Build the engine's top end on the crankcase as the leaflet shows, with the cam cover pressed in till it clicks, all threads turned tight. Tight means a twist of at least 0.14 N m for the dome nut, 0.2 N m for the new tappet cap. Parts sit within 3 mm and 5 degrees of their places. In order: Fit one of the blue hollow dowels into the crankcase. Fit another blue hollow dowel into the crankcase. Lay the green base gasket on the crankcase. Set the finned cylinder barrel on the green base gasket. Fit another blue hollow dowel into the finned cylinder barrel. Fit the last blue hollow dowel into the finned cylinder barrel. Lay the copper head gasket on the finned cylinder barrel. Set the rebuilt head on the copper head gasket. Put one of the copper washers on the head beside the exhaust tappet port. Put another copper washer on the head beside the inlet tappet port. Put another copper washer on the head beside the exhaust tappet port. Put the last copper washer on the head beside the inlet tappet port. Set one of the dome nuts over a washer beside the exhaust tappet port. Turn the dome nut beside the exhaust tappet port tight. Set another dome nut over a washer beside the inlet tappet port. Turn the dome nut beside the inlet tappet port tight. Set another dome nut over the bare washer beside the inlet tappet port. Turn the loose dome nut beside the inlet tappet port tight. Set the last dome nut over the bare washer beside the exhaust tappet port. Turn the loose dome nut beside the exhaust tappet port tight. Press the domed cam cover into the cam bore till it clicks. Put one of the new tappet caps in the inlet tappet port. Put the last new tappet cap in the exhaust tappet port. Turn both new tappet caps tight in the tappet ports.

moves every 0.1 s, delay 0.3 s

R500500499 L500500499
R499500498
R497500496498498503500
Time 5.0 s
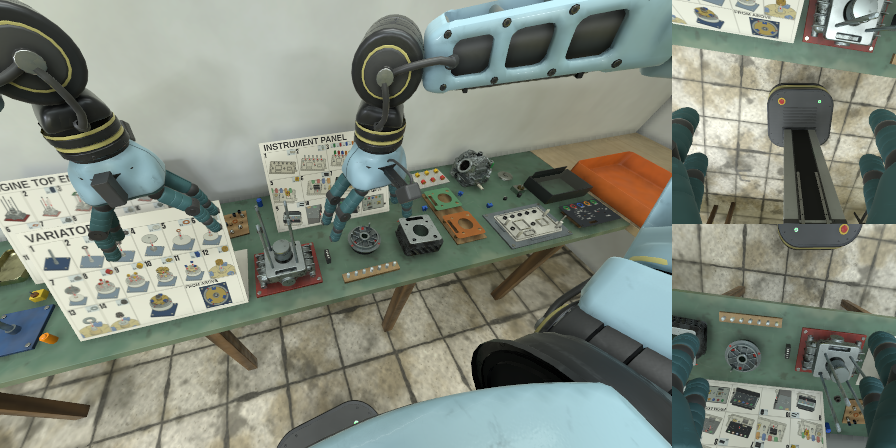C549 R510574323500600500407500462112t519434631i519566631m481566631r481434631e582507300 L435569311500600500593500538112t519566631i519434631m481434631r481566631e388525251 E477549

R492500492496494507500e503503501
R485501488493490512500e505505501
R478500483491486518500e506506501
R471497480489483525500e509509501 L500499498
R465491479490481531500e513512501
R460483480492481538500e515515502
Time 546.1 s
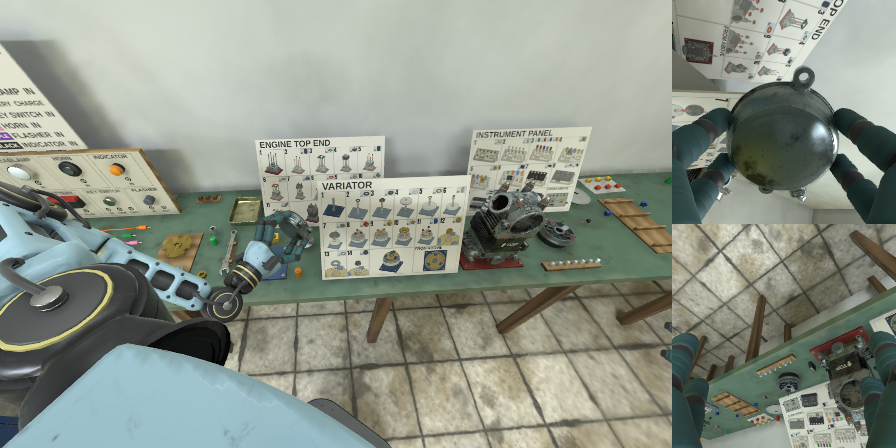C549 R617581266518594529415500553112t519434631i519566631m481566631r481434631e611547176 L469615350551500586460412524067t519540630i519457631m481456631r481541631e391558305 E531549

Li502536492m502536493r502466492 B509430542
Li502537492m502536493r502466493 B509429542
Li502537492m502536493r502466492 B510430542
Li502536493m502536493r502466493 B510430542
Li502536493m502536493r502466493 B510430541
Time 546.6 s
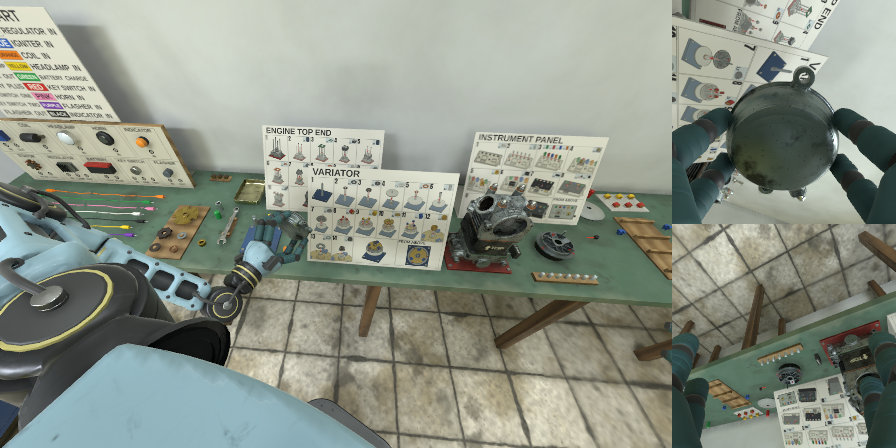C549 R617581266518594529415500553112t519434631i519566631m481566631r481434631e611547176 L469615350551500586460412524067t519540630i519457631m481456631r481541631e391558304 E531549

Li502536492m502536493r502466492 B509431541
Li502537492m502536493r502466492 B509432540
Li502536492m502536493r502466492 B509434539
Li502536493m502536493r502466493 B508437538
Li502536493m502536493r502466493 B508440537
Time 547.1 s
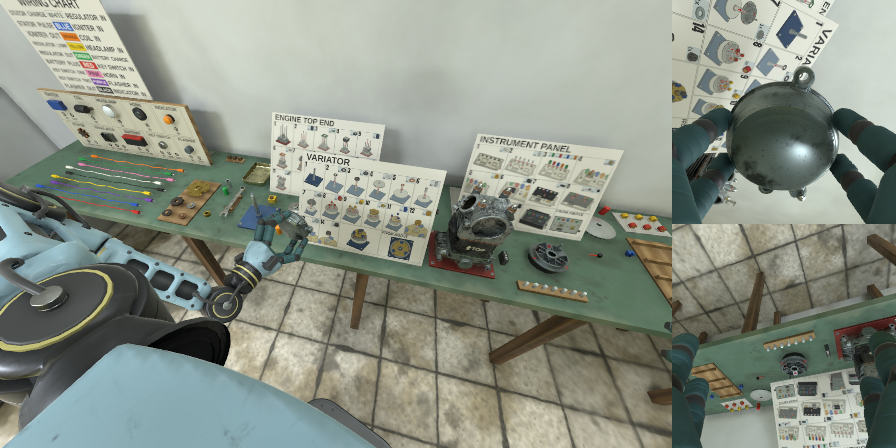C549 R617581266518594529415500553112t519434631i519566631m481566631r481434631e611547176 L469615350551500586460412524067t519540630i519457631m481456631r481541631e391558304 E531549

Li502536493m502536493r502466493 B507442534
Li502536492m502536493r502466492 B507446532
Li502536492m502536493r502466492 B506450530
Li502536493m502536493r502466493 B506454527
Li502536493m502536493r502466493 B505459524
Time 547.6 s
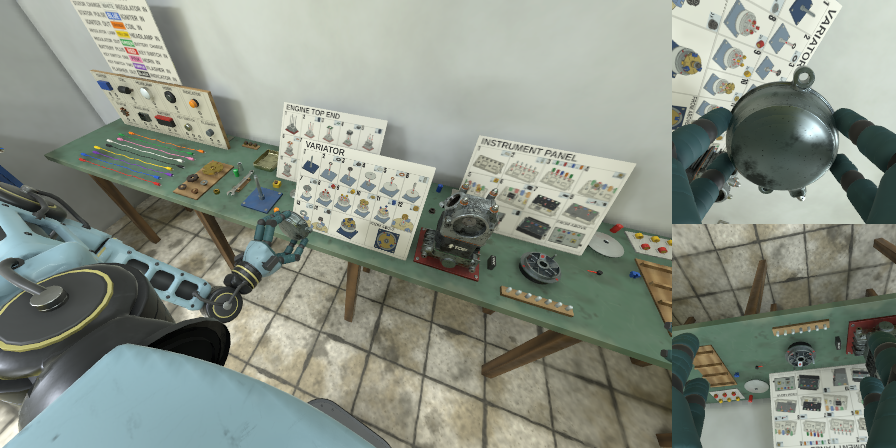C549 R617581266518594529415500553112t519434631i519566631m481566631r481434631e611547176 L469615350551500586460412524067t519540630i519457631m481456631r481541631e391558305 E531549

Li502536493m502536493r502466493 B504464522
Li502536492m502536493r502466492 B503469519
Li502536492m502536493r502466492 B503474515
Li502536492m502536493r502466492 B503479512
Li502536492m502536493r502466492 B502485509
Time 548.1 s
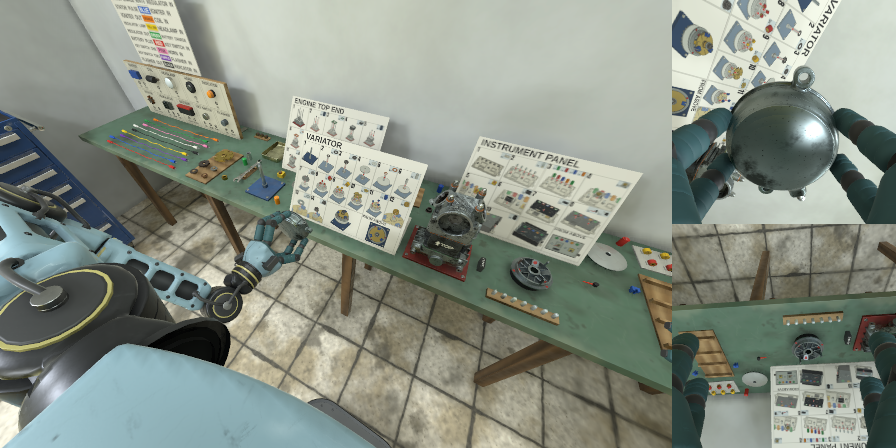C549 R617581266517594529415499553112t519434631i519566631m481566631r481434631e610547176 L469615351551500586460412524067t519540630i519457631m481456631r481541631e390558305 E531549

Li502536493m502535494r502466493 B501491506
Li502535493m502535494r502466493
Li502535493m502536493r502466493
Li502536492m502536493r502466492
Li502536492m502536493r502466492
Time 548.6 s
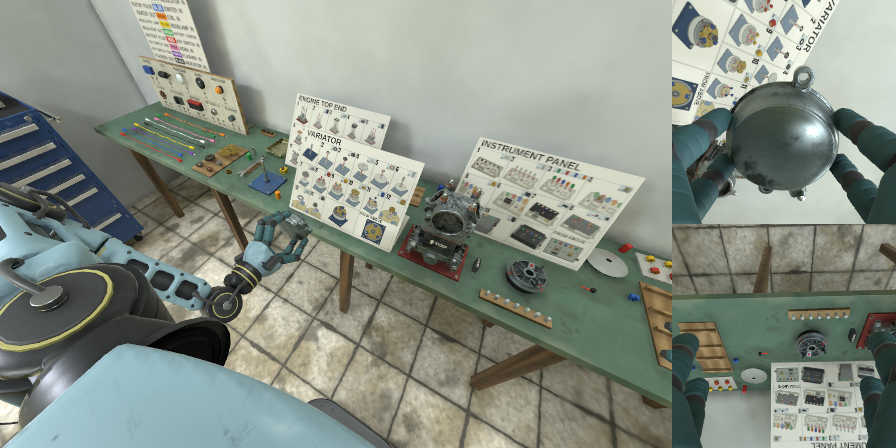C549 R617581266517594529415499553112t519434631i519566631m481566631r481434631e610547176 L469615350551500586460412524067t519540630i519457631m481456631r481541631e390558305 E531549

Li502536492m503536493r502466492
Li503536493m503536493r503466493
Li503535493m503536493r503466493
Li503535493m503536493r503466493
Li503536492m503536493r503466492
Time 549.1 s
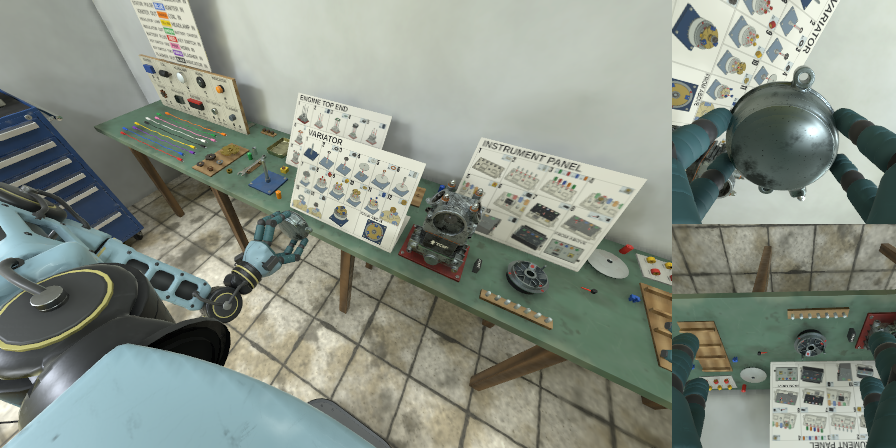C549 R617581266518594529415500553112t519434631i519566631m481566631r481434631e611547176 L469615350551500586460412524067t519540630i519457631m481456631r481541631e391558304 E531549

Li503536492m503536493r503466492
Li503536492m503536493r503466492
Li503536493m503536493r503466493
L500499499i503535493m503536493r503466493
L504500500i503535493m503536493r503466493
L510502501i503536492m503536493r503466492
L520504503i503536492m503536493r503466492
